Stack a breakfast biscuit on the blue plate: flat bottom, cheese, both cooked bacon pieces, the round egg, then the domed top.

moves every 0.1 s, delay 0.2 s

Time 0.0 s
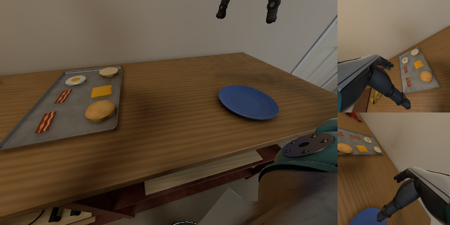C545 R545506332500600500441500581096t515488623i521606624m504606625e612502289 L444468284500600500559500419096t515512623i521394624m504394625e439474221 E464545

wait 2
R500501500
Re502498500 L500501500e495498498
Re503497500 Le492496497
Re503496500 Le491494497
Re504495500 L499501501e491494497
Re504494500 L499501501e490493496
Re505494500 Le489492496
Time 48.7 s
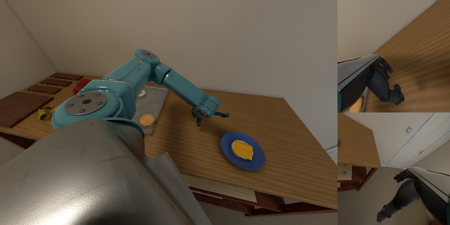C546 R628570189500600500586500551096t515488623i521606624m504606625e579554117 L535619352500600500514500401026t516482607i516424608m506456574e476546354 E559546

L450500526500481501500
L449501526500480501500
L450501527500480500500
L449501527500481500500
L449501526500481501500
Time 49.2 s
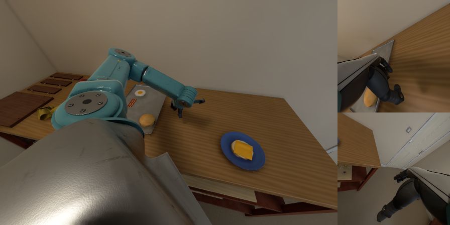C546 R628570189500600500586500551096t515488623i521606624m504606625e579554117 L509619365501600500547499412026t516482607i516424608m506456574e454544352 E559546

L450500526500481501500
L450500526500481500500
L449501526501481500500
L449501526500480501500
L450500526500480501500
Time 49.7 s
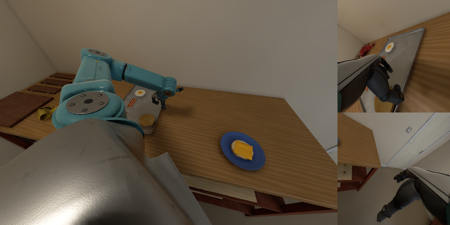C546 R628570189500600500586500551096t515488623i521606624m504606625e579554117 L482620379501600500574499433026t516482607i516424608m506456574e436543346 E559546

L450500526500481500500
L449501526501481500500e486501491
Re500501500 L449501526501481501500e490503493
L451500526500483501500
L454500525500486500500
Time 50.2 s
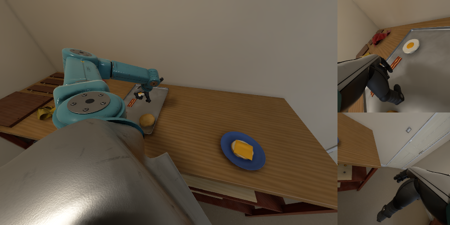C546 R628570189500600500586500551096t515488623i521606624m504606625e579553117 L456620393500600500593500463026t516482607i516424608m506456574e428542341 E559546

L460501520500491500500
L469500516
L483500509501500501500
L494500503
hold
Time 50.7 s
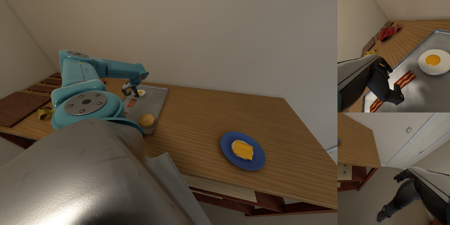C546 R628570189500600500586500551096t515488623i521606624m504606625e580554118 L438620402500600499597499476026t516482607i516424608m506456574e427542340 E559546

hold
hold
L498513500500499500500
L497525501500498500500
L497530501
